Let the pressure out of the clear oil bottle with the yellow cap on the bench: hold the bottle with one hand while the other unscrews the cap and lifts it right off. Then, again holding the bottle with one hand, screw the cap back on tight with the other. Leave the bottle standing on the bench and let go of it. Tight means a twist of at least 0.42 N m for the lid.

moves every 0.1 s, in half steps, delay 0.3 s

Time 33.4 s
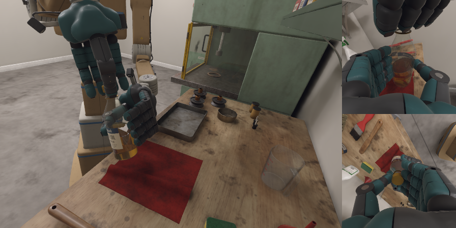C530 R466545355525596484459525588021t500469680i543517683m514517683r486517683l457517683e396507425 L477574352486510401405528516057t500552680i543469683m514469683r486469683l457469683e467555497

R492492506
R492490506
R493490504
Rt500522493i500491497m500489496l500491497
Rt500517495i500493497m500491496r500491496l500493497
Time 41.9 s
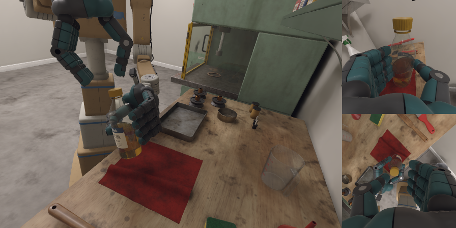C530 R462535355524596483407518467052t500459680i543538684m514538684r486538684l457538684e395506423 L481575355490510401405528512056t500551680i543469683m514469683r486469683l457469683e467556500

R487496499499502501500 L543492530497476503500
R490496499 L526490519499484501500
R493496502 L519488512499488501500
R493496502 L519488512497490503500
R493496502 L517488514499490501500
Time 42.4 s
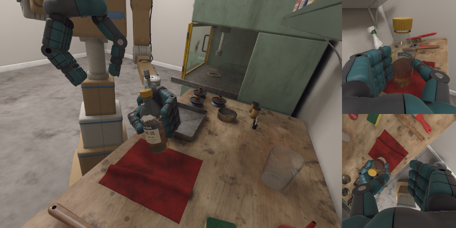C530 R459535354523596483406517469055t500458680i543539684m514539684r486539684l457539684e394506422 L500577365517507402405527486056t500551680i543469683m514469683r486469683l457469683e466558509

R492496503 L517490517499490501500
R490496502 L525488521497486503500
R486496500500502500500 L546484533494476503500
R484496499 L562480542493470504500
R482496499 L568478548493468504500
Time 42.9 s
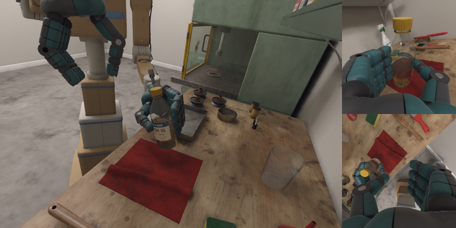C530 R458535354523596483406517469055t500458680i543539684m514539684r486539684l457539684e393507422 L506576368526506404406525476056t500551680i543469683m514469683r486469683l457469683e465559511

R482494499499502501500 L571480551493466504500
R483494498 L572482552493466504500
R483496498 L572484552494466506500
R480496498500502500500 L575492555496466507500
R480496498 L573500553496466507500
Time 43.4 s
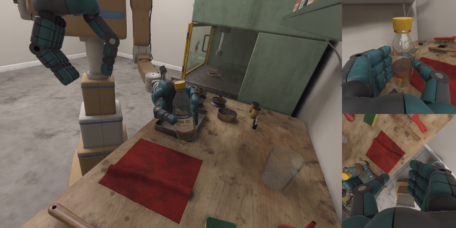C530 R455535353522596482406516470055t500458680i543539684m514539684r486539684l457539684e391508422 L523573380551503414415519451056t500551680i543469683m514469683r486469683l457469683e465559516

R483494498500502500500 L571508553499466510500
R484494499500502503500 L566518549499468513500
R483496500 L560528544502470516500
R484496499 L552534536502472518500i500517493
R484496499500502500500 L535532525500478517500
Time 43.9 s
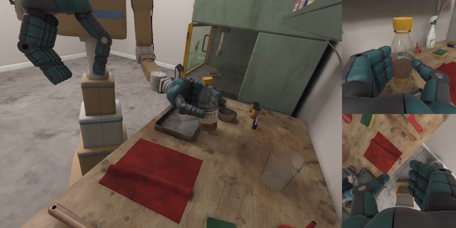C530 R451534351521596482405516472055t500458680i543539684m514539684r486539684l457539684e389509421 L544574395574505433433511426056t500551680i543469683m514469683r486469683l457469683e469559517

R484494499 L522528518500484514500
R489496500 L513520512500490511500
R493496502 L506514508500492508500
R494496503 L503508506500494506500
R494496503 L500504503
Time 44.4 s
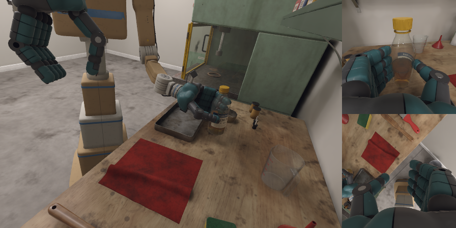C530 R447534350520596482405515473055t500458680i543539684m514539684r486539684l457539684e388509420 L557584403585518451450503413056t500551680i543469683m514469683r486469683l457469683e475558514

hold
hold
hold
hold
hold
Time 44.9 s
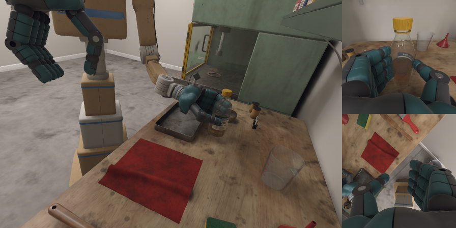C530 R447534350520596482405515473055t500458680i543539684m514539684r486539684l457539684e387509420 L559587404586522455454501411056t500551680i543469683m514469683r486469683l457469683e476557512

L497494503
hold
hold
hold
Lt500473496i500515495m500510498r500510498l500510498
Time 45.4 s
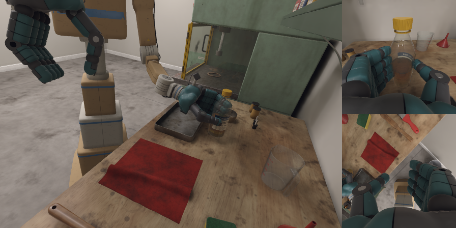C530 R447534350520596482405514473055t500458680i543539684m514539684r486539684l457539684e387509420 L559587404586522455454501411056t500551680i543469683m514469683r486469683l457469683e476557512

L496496502t500487498i500508497m500505499r500505499l500505499
Lt500501500i500499500m500499500r500499500l500499500
hold
Lt500501500i500499500m500499500r500499500l500499500
Lt500501500i500498500m500498500r500498500l500498500
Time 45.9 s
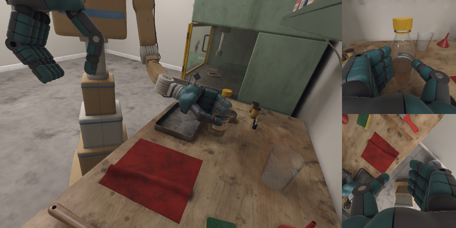C530 R447534350520596482405515473055t500458680i543539684m514539684r486539684l457539684e387509420 L559587405586522455454501411057t500551680i543469683m514469683r486469683l457469683e476558512

Lt500502500i500497500m500497500r500497500l500497500
Lt500507500i500487500m500485500r500485500l500485500
Lt500509501i500484500m500483500r500483500l500483500
Lt500507501
Lt500501501m500494500r500494500l500494500
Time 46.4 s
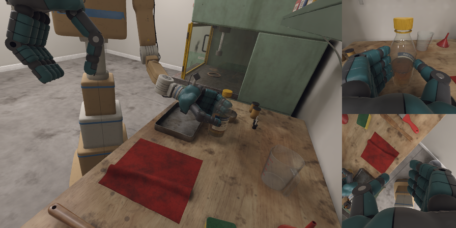C530 R447534350520596482405515473055t500458680i543539684m514539684r486539684l457539684e387509420 L559587404586522455454501411064t500555680i543466684m514466684r486466684l457466684e476558512

L492494506t500501500i500495500m500495500r500495500l500495500
L482494510t500501500i500495500m500495500r500495500l500495500
L466490518t500500499i500495500m500495500r500495500l500495500
L453482527t500499500i500496500m500496500r500496500l500496500
L441474533t500500499i500496500m500496500r500496500l500496500
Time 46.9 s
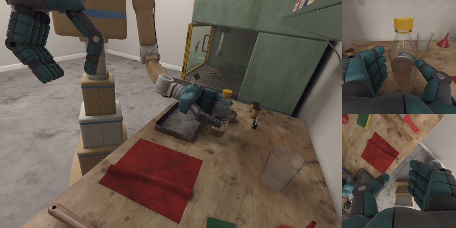C530 R447534350520596482405515473055t500458680i543539684m514539684r486539684l457539684e387509420 L558587405586522455454501411087t500562681i543450684m514450684r486450684l457450684e475558513

L437470534t500498500
L433466536t500502500i500495500m500495500r500495500l500495500
L433464536t500499500i500499500m500499500r500499500l500499500
L441464530t500505500i500495500m500495500r500495500l500495500
L458472521
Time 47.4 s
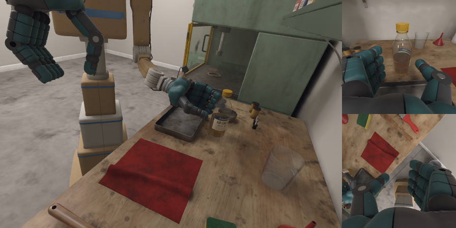C530 R447534350520596482405515473055t500458680i543539684m514539684r486539684l457539684e387509420 L545582412586523455453501411092t500562680i543443684m514443684r486443684l457443684e462560520

L478484512i500496500m500496500r500496500l500496500
L492494506
hold
hold
hold
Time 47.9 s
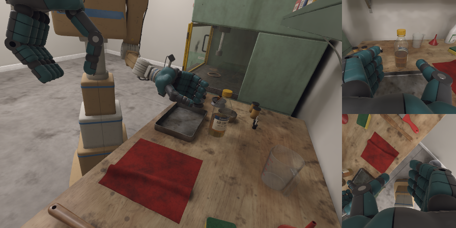C530 R446534350520596482405515473055t500458680i543539684m514539684r486539684l457539684e387509420 L533575418586523455454501411101t500565680i543438684m514438684r486438684l457438684e446560526

hold
hold
hold
hold
hold
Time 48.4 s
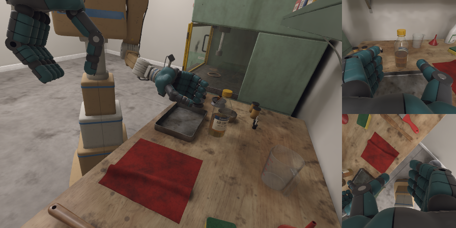C530 R447534350520596482405515473055t500458680i543539684m514539684r486539684l457539684e387509420 L533575418586522455453501411103t500566680i543438684m514438684r486438684l457438684e446560526

hold
hold
hold
hold
hold
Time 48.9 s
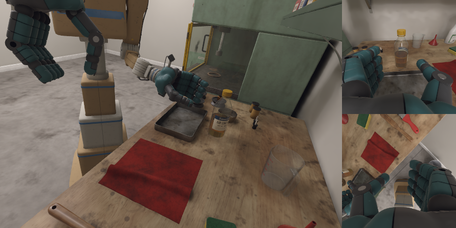C530 R447534350520596482405515473055t500458680i543539684m514539684r486539684l457539684e387509420 L533575418586522455453501411103t500566680i543438684m514438684r486438684l457438684e446560526

done
